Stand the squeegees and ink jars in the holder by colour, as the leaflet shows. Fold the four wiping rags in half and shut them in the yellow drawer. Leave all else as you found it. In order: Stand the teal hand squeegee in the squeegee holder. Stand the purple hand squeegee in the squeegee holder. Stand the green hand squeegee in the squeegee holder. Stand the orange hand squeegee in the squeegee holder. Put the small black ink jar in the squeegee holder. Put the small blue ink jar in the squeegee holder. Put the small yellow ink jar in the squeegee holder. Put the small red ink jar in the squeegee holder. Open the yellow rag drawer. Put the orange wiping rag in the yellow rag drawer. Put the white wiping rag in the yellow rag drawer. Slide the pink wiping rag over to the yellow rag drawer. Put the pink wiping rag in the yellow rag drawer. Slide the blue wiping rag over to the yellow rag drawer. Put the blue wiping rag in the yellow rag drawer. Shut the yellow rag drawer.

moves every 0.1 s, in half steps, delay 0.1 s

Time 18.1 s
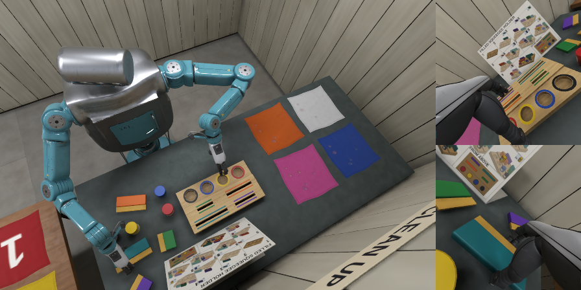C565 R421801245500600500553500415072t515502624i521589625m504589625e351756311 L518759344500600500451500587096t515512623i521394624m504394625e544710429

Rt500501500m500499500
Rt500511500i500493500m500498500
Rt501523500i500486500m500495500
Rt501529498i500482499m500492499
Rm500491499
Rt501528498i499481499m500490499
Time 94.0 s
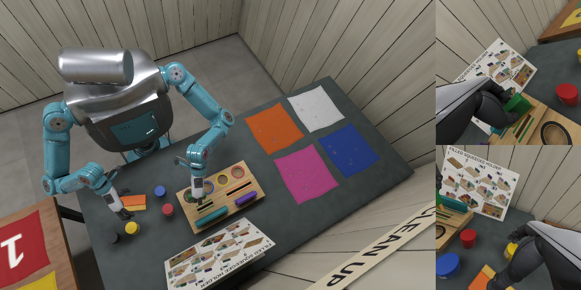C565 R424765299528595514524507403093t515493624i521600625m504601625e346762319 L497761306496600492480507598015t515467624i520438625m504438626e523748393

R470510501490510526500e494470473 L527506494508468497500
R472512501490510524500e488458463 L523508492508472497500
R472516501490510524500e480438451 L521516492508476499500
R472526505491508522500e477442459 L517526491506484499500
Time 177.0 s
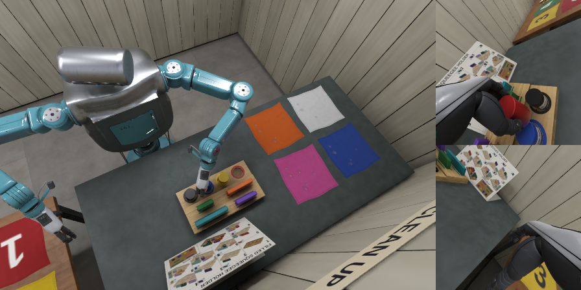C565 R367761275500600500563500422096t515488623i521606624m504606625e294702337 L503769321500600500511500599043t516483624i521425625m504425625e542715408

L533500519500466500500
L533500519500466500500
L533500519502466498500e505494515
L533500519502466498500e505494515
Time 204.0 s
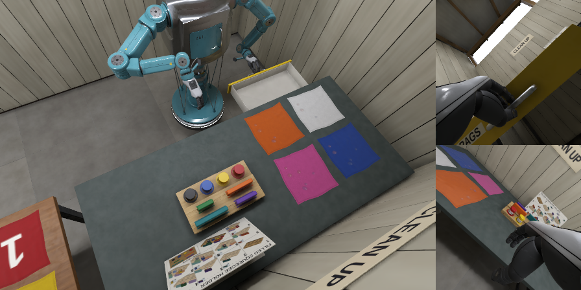C565 R491762431500600500549500413064t515508625i521587625m504587625e406718444 L589827540540557428472582550000t516461623i526447624m505446624e596758593

L487492518e495494519
L487492518e493494521
L487494518
L487494518
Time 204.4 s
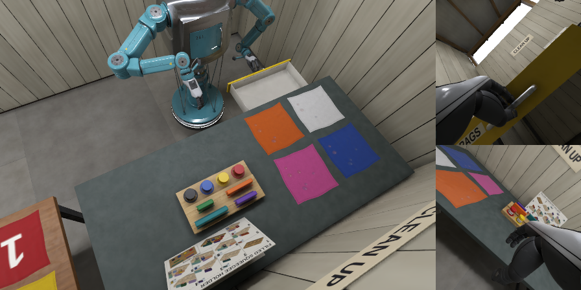C565 R491762431500600500549500413064t515508625i521587625m504587625e406718444 L588827542540557428472582550000t516461623i526447624m505446624e595758595

L487492518
L487492518
L487492518
L487492518e496496515
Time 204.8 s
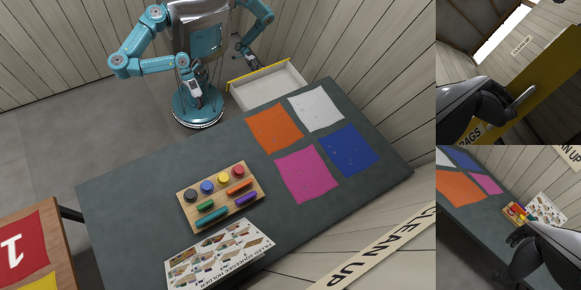C565 R491762431500600500549500413064t515508625i521587625m504587625e406718444 L587827544540557428472582550000t516461623i526447624m505446624e594758596

L487492518e495496519
L487492518e495494517
L487492518
L487492518
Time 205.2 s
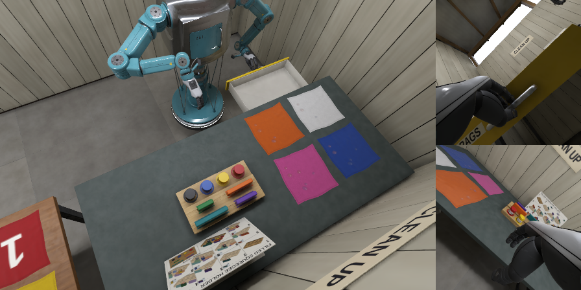C565 R491762431500600500549500413064t515508625i521587625m504587625e406718444 L586827546540557428472582550000t516461623i526447624m505446624e593758599

L487492518
L487492518
L487492518
L487492518
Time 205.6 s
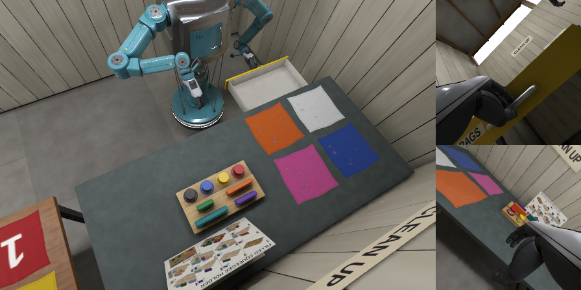C565 R491762431500600500549500413064t515508625i521587625m504587625e406718444 L585827548540557428472582550000t516461623i526447624m505446624e592758600

L487492520e493494519
L487492518e493494521
L488492516e496494515
hold
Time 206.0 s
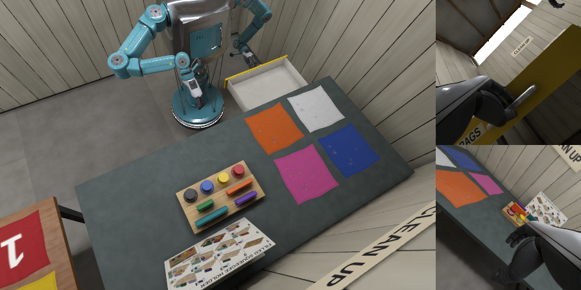C565 R491762431500600500549500413064t515508625i521587625m504587625e406718444 L584827550540557428472582550000t516461623i526447624m505446624e591758602

hold
hold
L498500500500500500500
hold
Lt503474488i494516493m500507497
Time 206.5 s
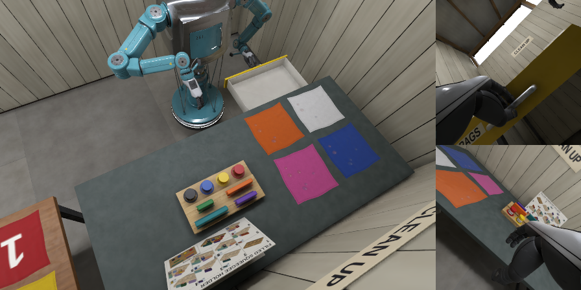C565 R491762431500600500549500413064t515508625i521587625m504587625e406718444 L584828550540557428472582550000t516460623i526447624m505447624e590758602

L497494505
L500500500
hold
Li497517492m500505498
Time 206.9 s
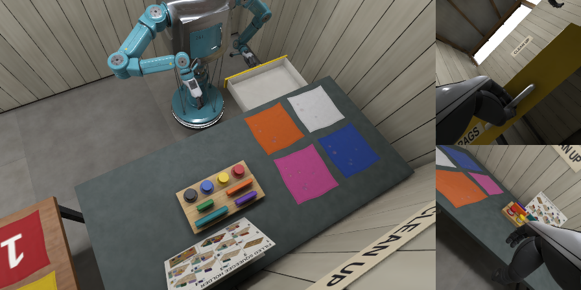C565 R491762431500600500549500413064t515508625i521587625m504587625e406718444 L584828550540557429472582550000t515457622i523448624m504449623e590759602

hold
hold
L500500500t503478489m500505497
hold
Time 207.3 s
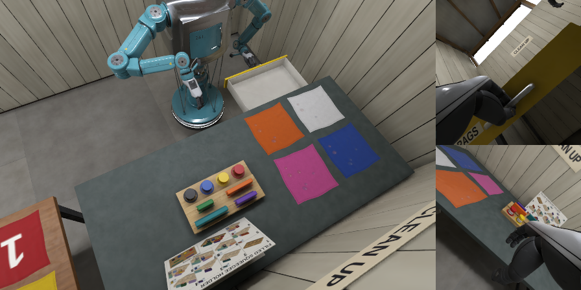C565 R491762431500600500549500413064t515508625i521587625m504587625e406718444 L584829550540557428472582550000t514457622i520448624m504450623e590759602

L500498502t503479489
hold
Lt501488494i501509496m501503499
Lt500500499i501499500m500501500
Lt499504499i500496501m500499500
Li499496501m499498500
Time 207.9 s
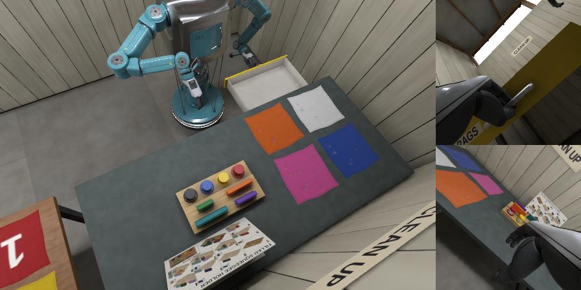C565 R491762431500600500549500413064t515508625i521587625m504587625e406718444 L584829550540557428472582550000t514458622i521448624m504451623e590759602

Lt499504500i500496501m500497500
Li500497500m500497500
Lt500508501i500492500m500489500
Lt501515502i500487500m500483501
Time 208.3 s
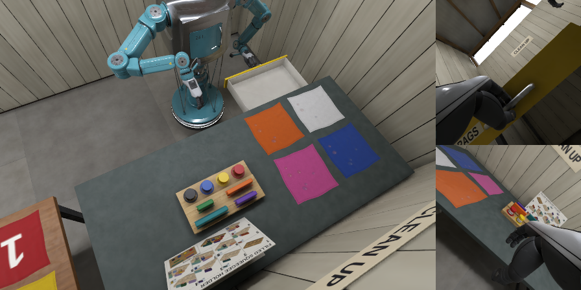C565 R491762431500600500549500413064t515508625i521587625m504587625e406718444 L584828550540557428472582550002t513462621i521443625m503447623e590759602

Lt501515503i500486501m500483502
Lt501511502
Lm501495501
hold
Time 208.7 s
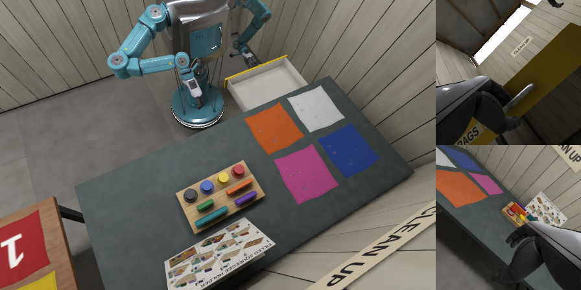C565 R491762431500600500549500413064t515508625i521587625m504587625e406718444 L584828550540557428472582550033t514477624i521429626m503430625e590759602

Lt501501500
hold
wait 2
L494488511
L489476520
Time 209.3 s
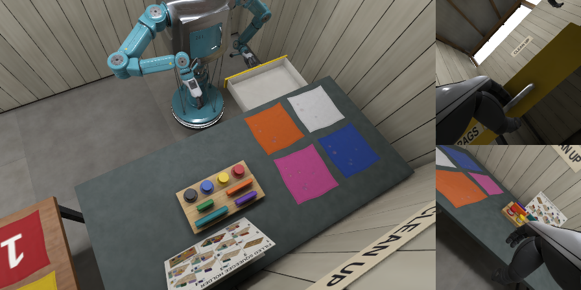C565 R491762431500600500549500413064t515508625i521587625m504587625e406718444 L584828550540557428472582550035t515478624i521428626m504429625e590759602

L487474522
L489474520
L493462519
L497450517e518460525
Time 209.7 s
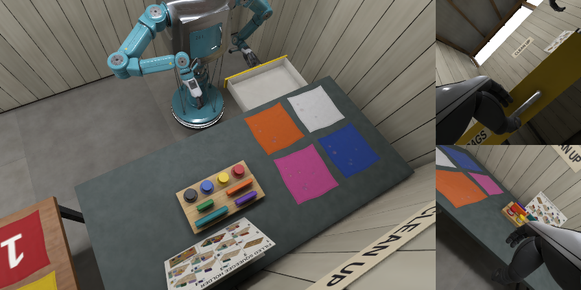C565 R491762431500600500549500413064t515508625i521587625m504587625e406718444 L581822555540557428472582550035t515478624i521428626m504429625e591756605

L504434510500502500500
L511422502t500502500i500498499m500497500
L518420489502502500500
L522428474504502501500t500502500i500497499
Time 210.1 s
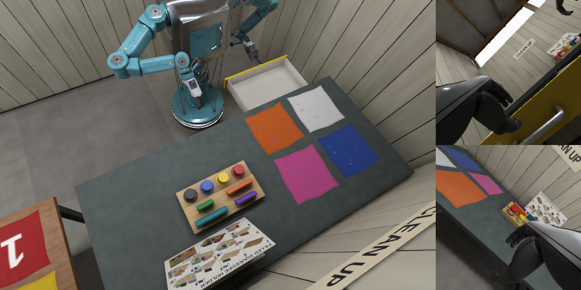C565 R491762431500600500549500413064t515508625i521587625m504587625e406718444 L582808556540558429472582551037t515479624i521428625m504427625e597745609

L526446451505500503500t500503500i500497500m500498500
L529464432509500505500t500503500i500497500m500497500
L531476420511500506500t500503500
L530482412511502508500t500503500i500497500m500497500
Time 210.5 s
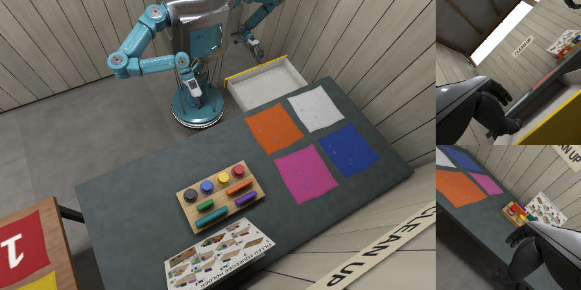C565 R491762431500600500549500413064t515508625i521587625m504587625e406718444 L588797545538563433470577556043t515482624i521424625m504424625e605732608

L531484408511502508500t500503500
L531486408513500508500t500503500i500497500m500497500
L532486410513500508500t501503500i500497500
L528486410513500508500
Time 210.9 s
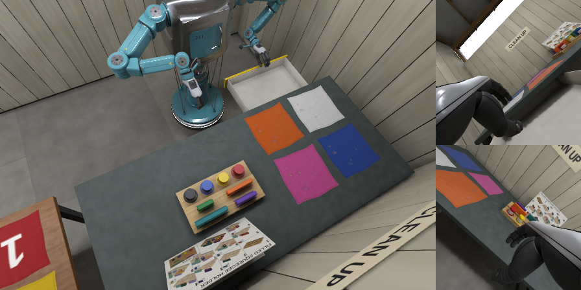C565 R491762431500600500549500413064t515508625i521587625m504587625e406718444 L595795525534572439465570563049t515485624i521421625m504421625e609727604

L518484414515500508500
L505482416515500508500
L481480424516500510500
L458476432518500509500
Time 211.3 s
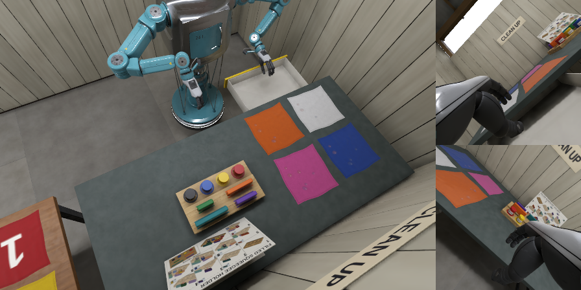C565 R491762431500600500549500413064t515508625i521587625m504587625e406718444 L597791507530580447462560570052t515487624i521420625m504420625e611728600

L437474439518500511500e500550449
L428474443520500511500
L426474443520502511500
L426474445520502511500
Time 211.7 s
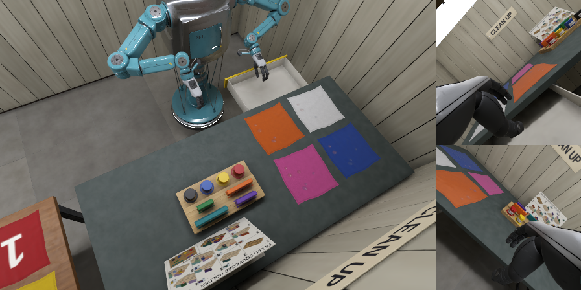C565 R491762431500600500549500413064t515508625i521587625m504587625e406718444 L584786494523588459457547577052t515487624i521420625m504420625e611739589

Ri500499500m500499500 L426472445520500511500
R498502498t500502500i500498500m500497500 L424472444520500511500e466558380
R495504497t500501500i500499500m500499500 L424474442520500511500e459544373
R493508497t500506500i500496500m500498500 L426474443520500509500e451534374
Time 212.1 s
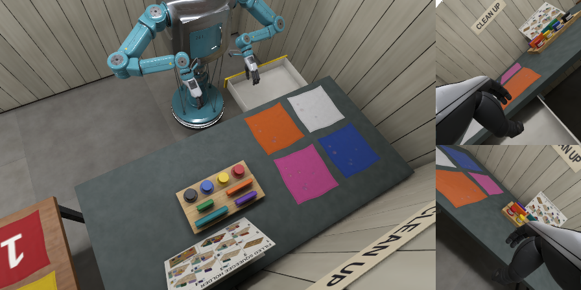C565 R491762431500600500549500413062t515508625i521585625m504585625e406718444 L568780483515595472454532583052t515487624i521420625m504420625e605753568

R487516496t500503500i500496500m500496500 L426472443520500509500e441524378
R483522493t500504500i500495500 L426472441520500511500e436514383
R478526489t500503500i500498500m500498500 L426472441518500511500e434502391
R476528490t501509499i500494499m500497499 L428474443518500511500
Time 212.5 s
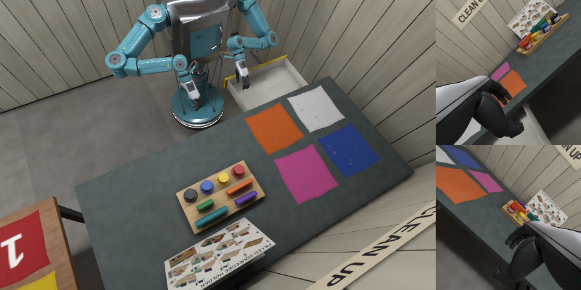C565 R488765430500600500549500413054t515512625i521581625m504581625e403719446 L551775471508599487452515587052t515487624i521420625m504420625e593758541

R476526492t500500499i500499500m500499500 L435476450516500510500e442482416
R481522493t500499500 L443480459513502508500e460468430
R487516494 L461486470509502507500e480468451
R493510495i500501500 L479492481505500503500e491476471
